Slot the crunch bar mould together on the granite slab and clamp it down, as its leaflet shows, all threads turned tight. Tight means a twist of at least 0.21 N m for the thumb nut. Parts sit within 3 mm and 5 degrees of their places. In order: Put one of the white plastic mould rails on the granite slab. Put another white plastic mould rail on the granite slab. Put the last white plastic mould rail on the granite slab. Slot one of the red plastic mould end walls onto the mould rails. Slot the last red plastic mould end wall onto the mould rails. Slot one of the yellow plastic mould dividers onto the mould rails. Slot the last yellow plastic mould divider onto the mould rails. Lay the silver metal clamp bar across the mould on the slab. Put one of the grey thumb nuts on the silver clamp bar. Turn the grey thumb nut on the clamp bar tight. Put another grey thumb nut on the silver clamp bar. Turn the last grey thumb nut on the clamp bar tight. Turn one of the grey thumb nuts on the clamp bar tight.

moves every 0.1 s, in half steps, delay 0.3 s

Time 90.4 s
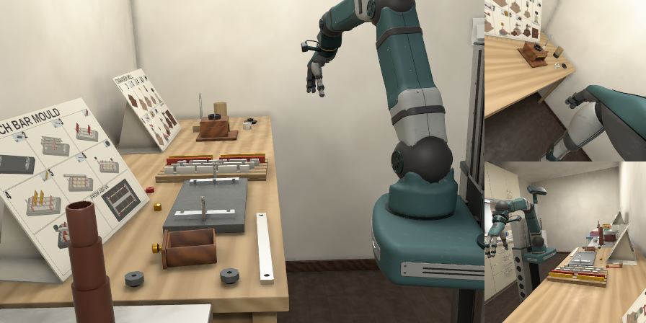C515 R563556648499600500484500599096t515488623i521606624m504606625e587498533

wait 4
Re500492500
hold
R500502500e499486502
Re500484503
Re500482503
Re500482503
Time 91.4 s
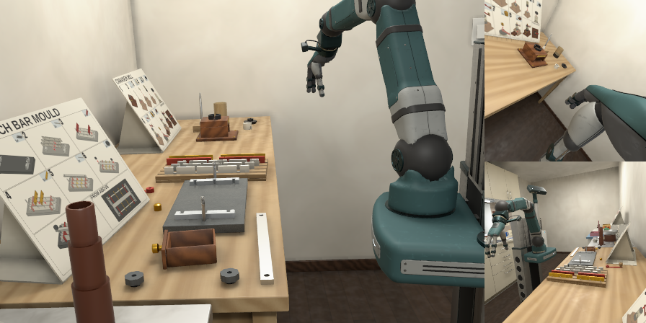C515 R563556648499600500484500599096t515488623i521606624m504606625e587496533

Re500480503
Re500478503
Re499476504
Re499474504
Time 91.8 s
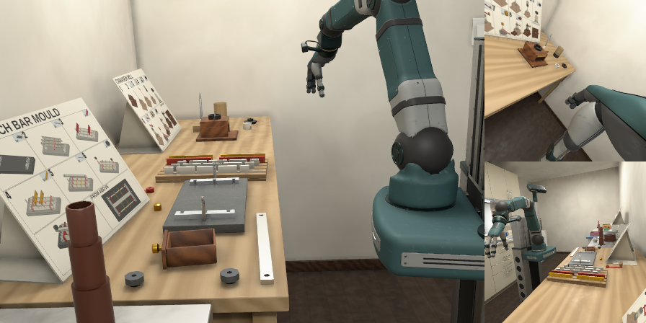C515 R563556648499600500484500599096t515488623i521606624m504606625e587493534

Re499474504
Re499472507
Re499470507
R500502500e498470509
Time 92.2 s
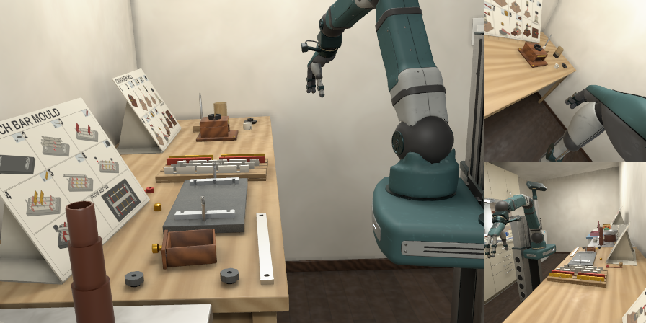C515 R563556648499600500484500599096t515488623i521606624m504606625e587487534

Re498470509
Re498468509
Re499466510
Re498466511
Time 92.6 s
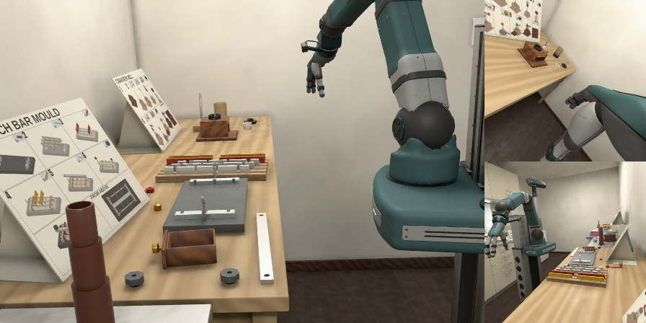C515 R563556648499600500484500599096t515488623i521606624m504606625e587481536

Re498466511
Re497468513
Re497468513
Re498468514
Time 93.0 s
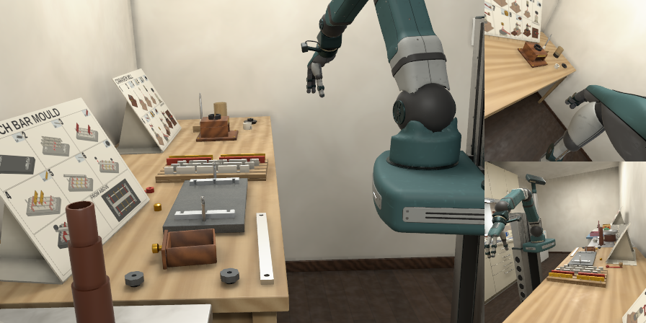C515 R563556648499600500484500599096t515488623i521606624m504606625e586474538

Re498468514
Re498470514
Re498472514
Re498472514
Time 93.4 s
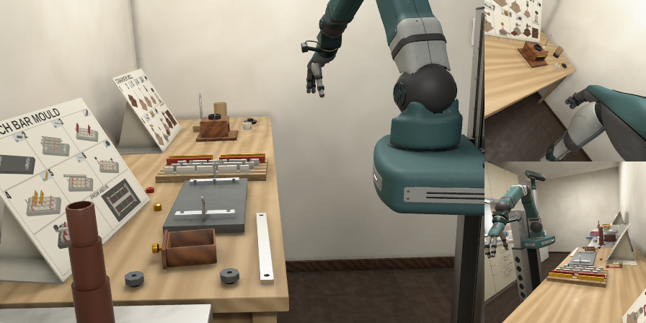C515 R563556648499600500484500599096t515488623i521606624m504606625e586467541

Re497472516
Re497472516
Re497472516
Re498474517
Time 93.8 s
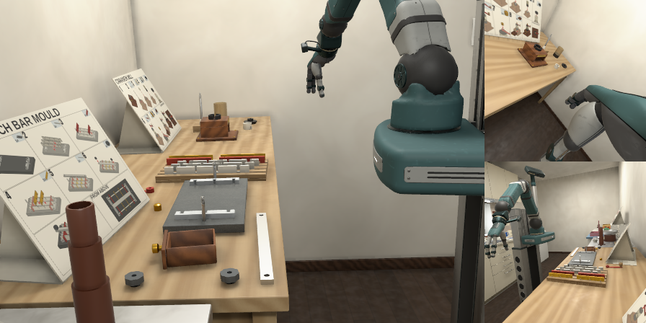C515 R563556648499600500484500599096t515488623i521606624m504606625e585460545

Re497474516
Re497474516
Re497476519
Re497476519
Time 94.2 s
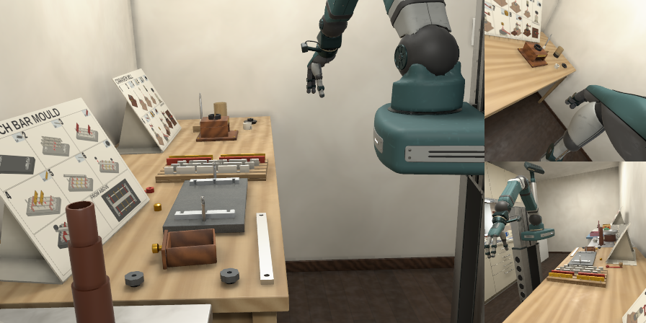C515 R563556648499600500484500599096t515488623i521606624m504606625e584454548

Re497476519
Re497476519
Re497478519
Re497478519
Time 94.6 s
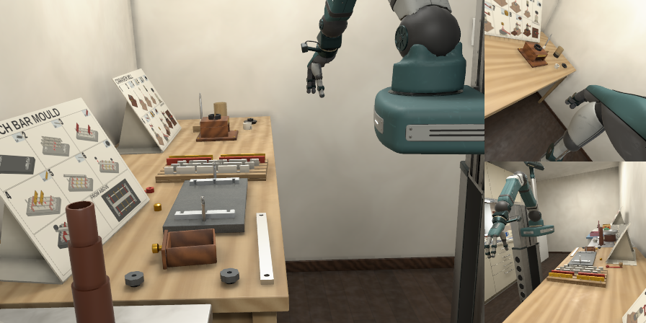C515 R563556648499600500484500599096t515488623i521606624m504606625e584449552

Re497478519
Re497480519
Re497480519
Re497480519
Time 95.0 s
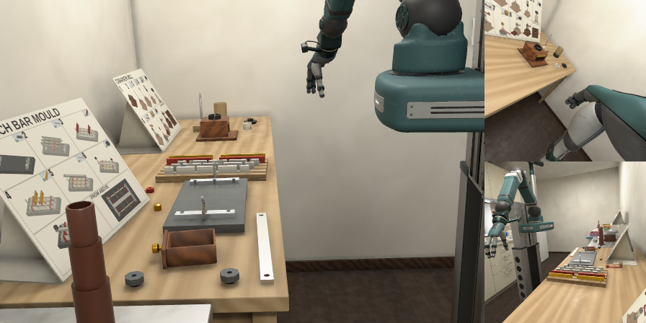C515 R563556648499600500484500599096t515488623i521606624m504606625e583444557

Re497480519
Re497482516
Re498486514
R500498500e498488511
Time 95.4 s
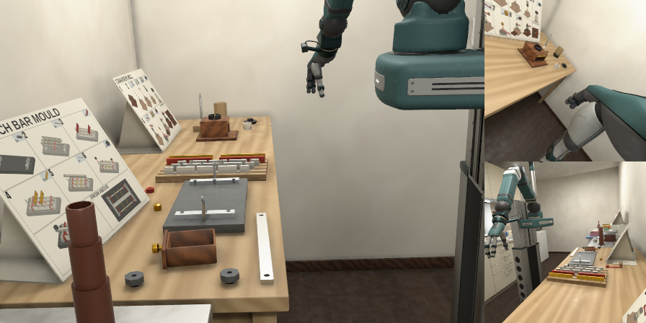C515 R563556648499600500484500599096t515488623i521606624m504606625e582439561

Re498488511
Re498488511
Re499490510
Re498492509
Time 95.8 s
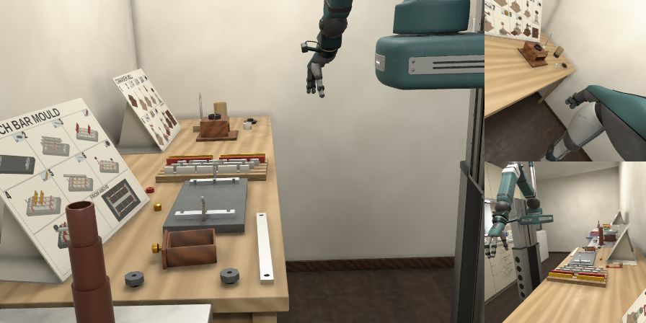C515 R563556648499600500484500599096t515488623i521606624m504606625e582436564

Re499492507
Re499492507
hold
Re499494504
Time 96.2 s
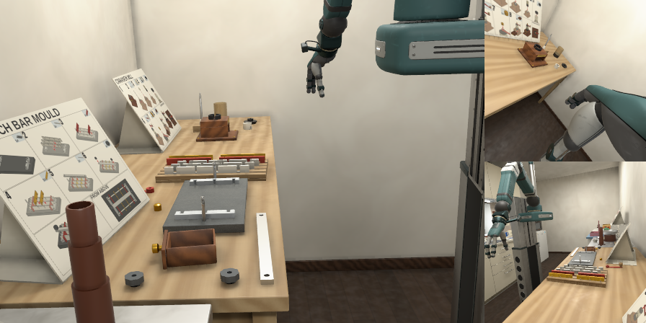C515 R563556648499600500484500599096t515488623i521606624m504606625e581434567

R501498498
hold
Re499496502
hold
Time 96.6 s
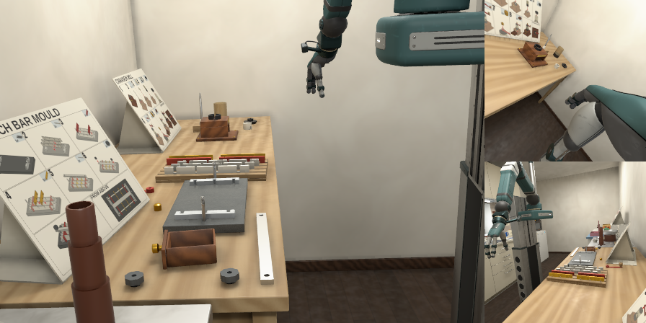C515 R563556648499600500484500599096t515488623i521606624m504606625e581433568

hold
hold
hold
R478500492500496500500t500510501i500490501m500489500
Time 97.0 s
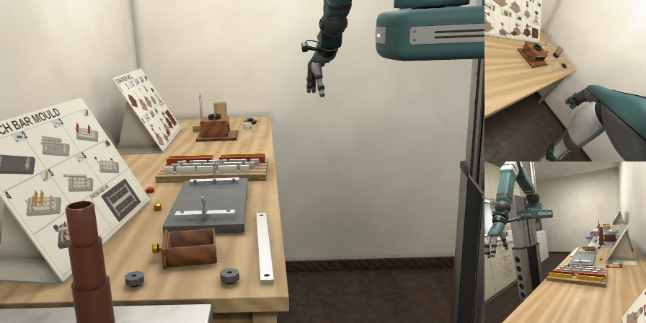C515 R563556648499600500484500599096t515488623i521606624m504606625e581432569

R455500482500490500500t500512501i500488501m500488500
R426502467501482498500t500513501i500487501m500488500
R403504452501478498500t500512500i500489500m500488500
R393504443501474498500t500512500i500489500m500488500
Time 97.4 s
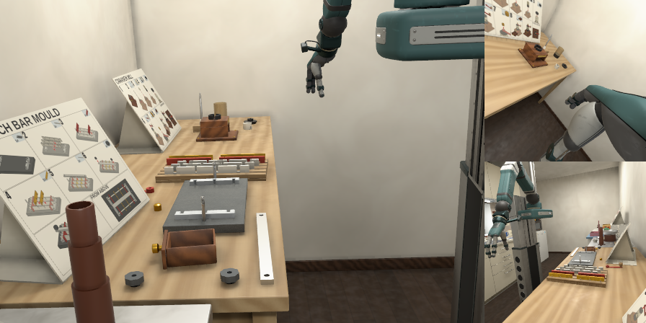C515 R561556647499600500483500598096t515490624i521603625m504604625e580433568

R391504436500474497500t500512500i500490500m500488500
R392504432501474498500t500512500i500489500m500488500
R396506427501474498500t500510500i500488500m500488500
R400506423501474498500t500509500i500488500m500488500
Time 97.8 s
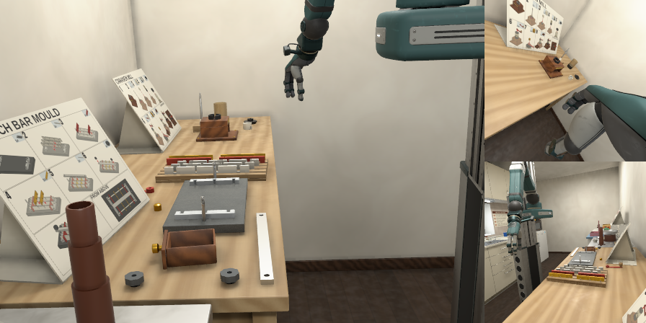C515 R542557638501600501467499594065t515507624i521586626m504587625e570431565

R404504418501474498500t500509500i500488500m500488500
R408504414501474498500t500510500i500494500m500495500
R413506411501474498500t500499500m500499500
R419506408501474498500t501508498i500492498m500496499
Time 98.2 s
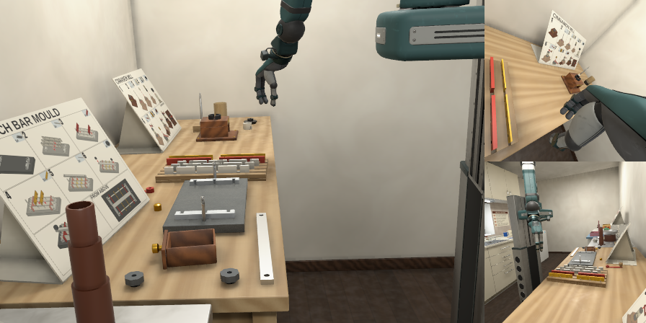C515 R520558623502600502449499586038t515519625i521572626m504572625e559430559

R421504405501474498500t500503500i500498500m500497500
R426504403501474498500t501509498i500495498m500497499
R433504401501472498500t501514496i500492497m500496498
R438506398501472498500t499499500i500502500m500501500
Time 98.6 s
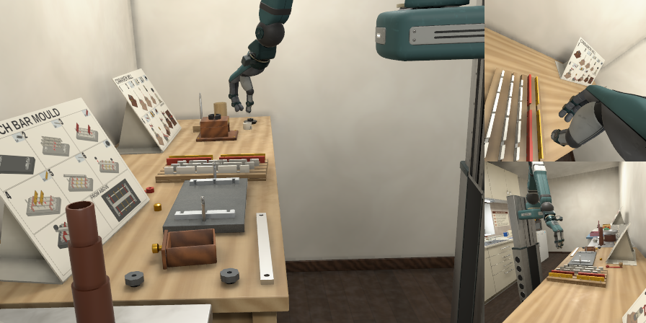C515 R502560604503600504432499574025t515525624i521565625m504566625e548429552

R442506396503474500500t499495502i500505502
R449506394502474501500
R453506393501474498500
R459506392501474498500
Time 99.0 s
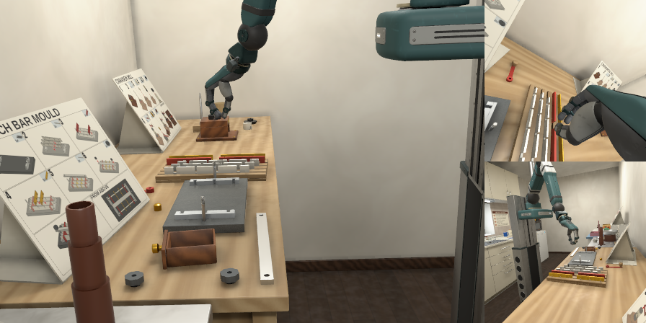C515 R487561583503600506418499558007t516537622i521557623m504562624e539428542

R464504389501474498500
R470504389503474500500
R474506390502474501500
R480506389501474498500
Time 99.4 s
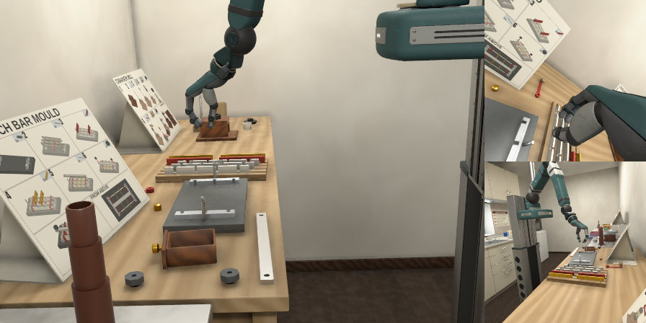C515 R477562561502600509408499540020t515529625i521564626m504565625e532428531

R486506389501474498500
R490504390502474501500
R496504390502474501500
R500506391503474500500
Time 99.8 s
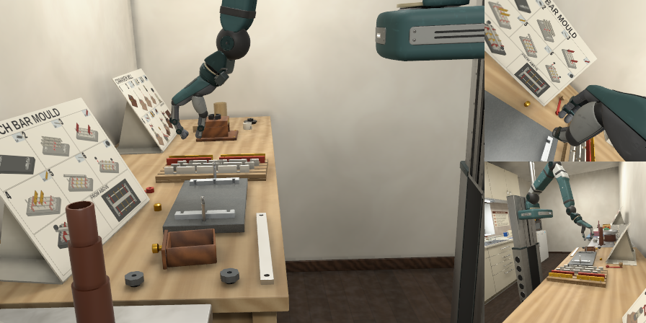C515 R472563537501599511402499521020t515529625i521564626m504565625e527427520

R506506393503472500500
R509506393503472500500
R510506389502472501500
R509506383500472500500
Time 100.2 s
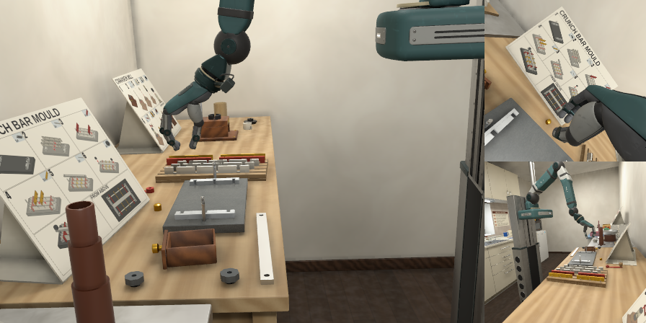C515 R470564514498599513400498500020t515529625i521564626m504565625e523427507

R508506379503470500500
R510506376503468500500
R516506376502468501500
R524506375502468501500
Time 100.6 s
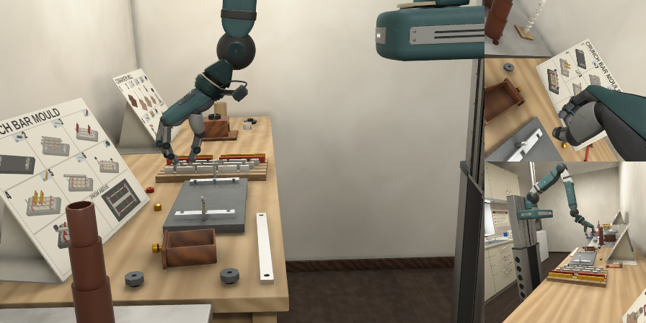C515 R472565491495599514402498479020t515529625i521564626m504565625e522428493

R532508376502468501500
R537508379502468501500
R543506381502468501500
R549506383502466501500
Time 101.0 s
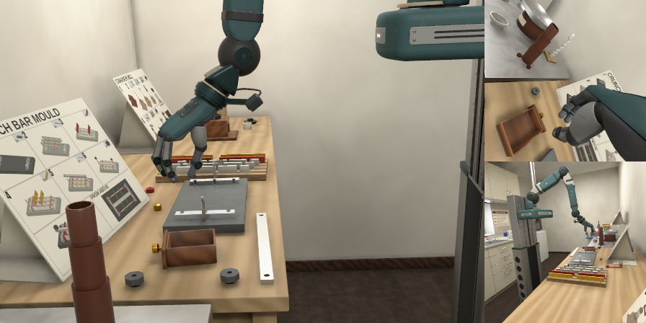C515 R475567465491598515411499455020t515529625i521564626m504565625e523429478

R556506387502466501500
R562506390500468503500
R568506392500468503500
R575508396502468501500
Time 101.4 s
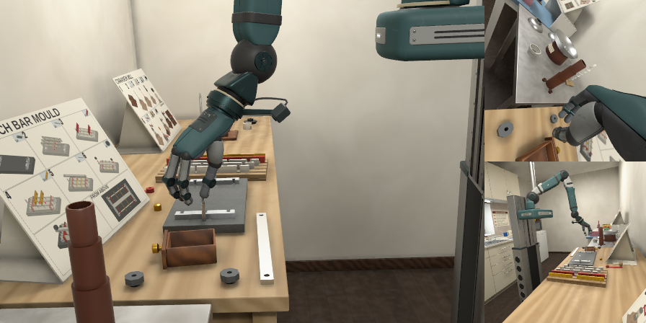C515 R484568439486598514425499434020t515529625i521564626m504565625e528431462

R583508400502468501500
R587506404502468501500
R590506409500468503500
R596506414500468503500
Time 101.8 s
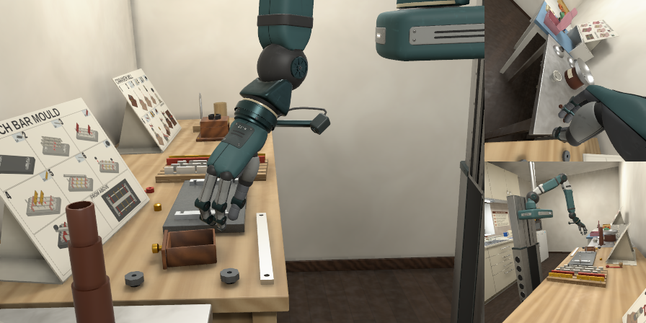C515 R495570419481597512441499419020t515529625i521564626m504565625e536432448

R602508420500468503500
R607508426500466503500
R610506432502468501500
R614506437502468501500
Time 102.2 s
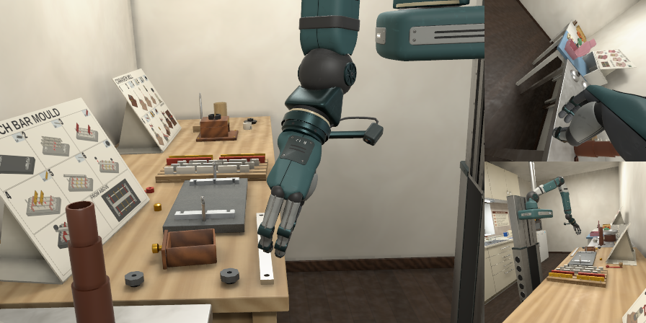C515 R514571399477597508462499407020t515529625i521564626m504565625e547434436

R617506443500468503500
R617506451500468503500
R614506459500470503500
R590506470499478502500
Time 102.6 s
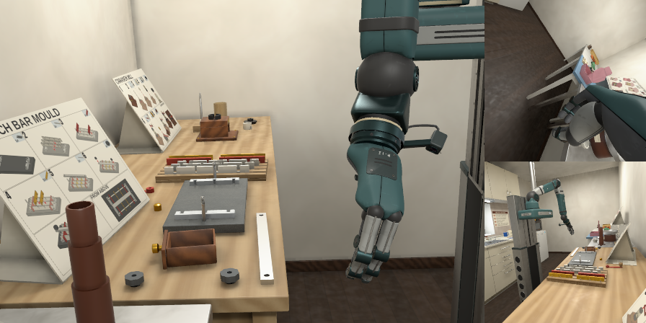C515 R539573381473596503490500401020t515529625i521564626m504565625e561435426

R561504482499486502500
R532500491500492500500
hold
hold
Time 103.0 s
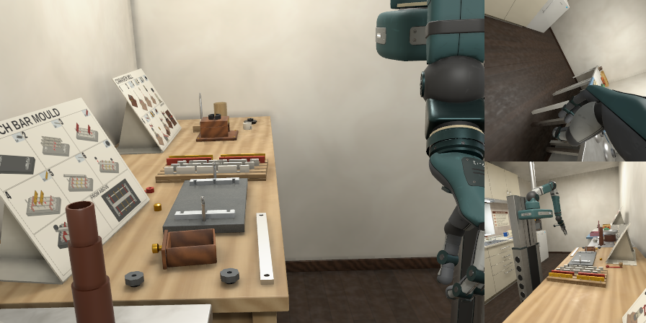C515 R561574372471596497512500401020t515529625i521564626m504565625e574437421

hold
hold
hold
B500500499
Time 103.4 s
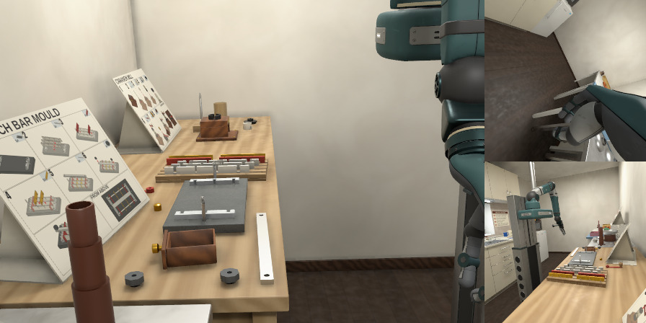C515 R565574371471596496515500401020t515529625i521564626m504565625e577437420

B499500495
B497500488
B496500481
R502500501 B495500476
R499500502 B493500471
B492500465
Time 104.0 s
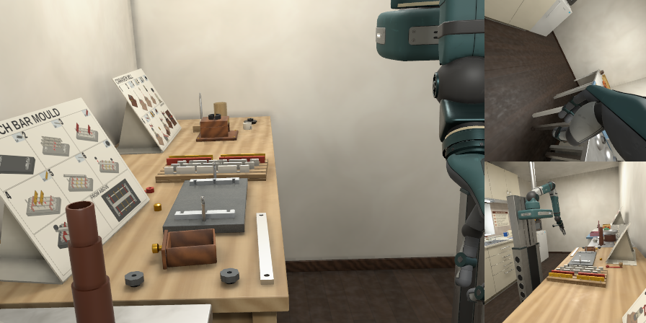C515 R565574371471596496514500401020t515529625i521564626m504565625e576437420

B491500459
B490500454
B488501449
B487501444
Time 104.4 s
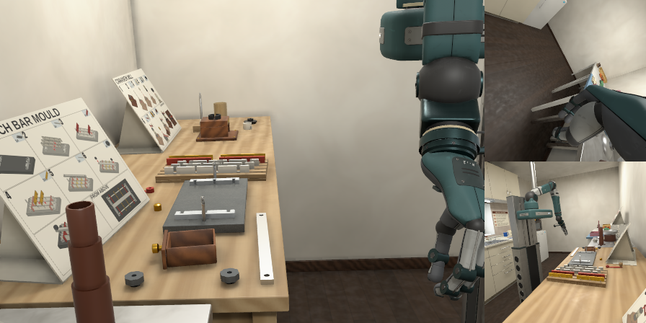C515 R556574375471596499505500400020t515529625i521564626m504565625e573437423

B486501441
R499500502 B486501437
B485501432
B484501429
